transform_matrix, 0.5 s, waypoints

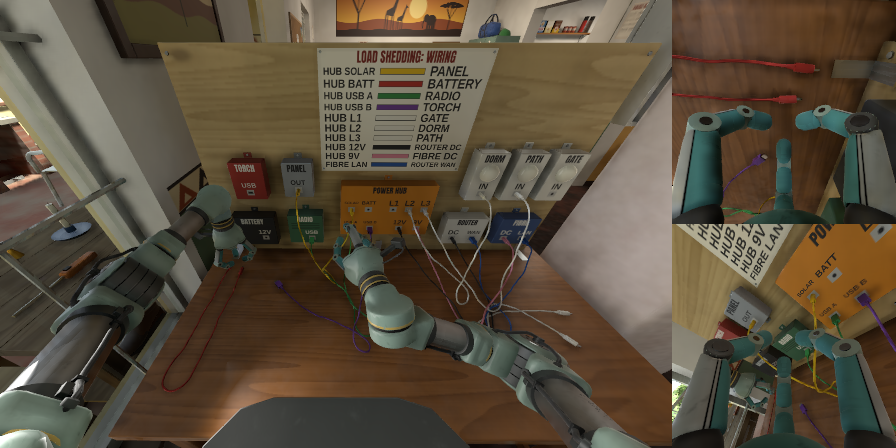R 559 -31 247, 96 27 0, 4 -14 -99, 32, tips 0 -24 147, 21 12 146, -21 12 147. L 647 329 66, 4 0 -100, 86 51 3, 30, tips 0 23 133, 20 -11 132, -20 -12 133. Base. Head 0 36. Camera 115 1 608, 81 0 -59, 0 -100 0
right matrix: 0.267 0.043 0.963 0.559 -0.952 -0.141 0.270 -0.031 0.148 -0.989 0.003 0.247; gripper: 0.032; thumb: 0.000 -0.024 0.147; index: 0.021 0.012 0.146; middle: -0.021 0.012 0.147
left matrix: -0.514 0.857 0.038 0.647 0.858 0.514 -0.001 0.329 -0.021 0.032 -0.999 0.066; gripper: 0.030; thumb: 0.000 0.023 0.133; index: 0.020 -0.011 0.132; middle: -0.020 -0.012 0.133
base: 0.000 0.000 0.000
head: 0.001 0.628

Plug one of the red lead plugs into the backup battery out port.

right matrix: 0.312 0.054 0.949 0.546 -0.934 -0.164 0.316 -0.017 0.172 -0.985 0.000 0.259; index: 0.020 0.011 0.147; middle: -0.020 0.012 0.147
left matrix: -0.513 0.857 0.049 0.656 0.858 0.513 0.003 0.328 -0.023 0.044 -0.999 0.047; gripper: 0.031; index: 0.020 -0.012 0.132; middle: -0.020 -0.011 0.132
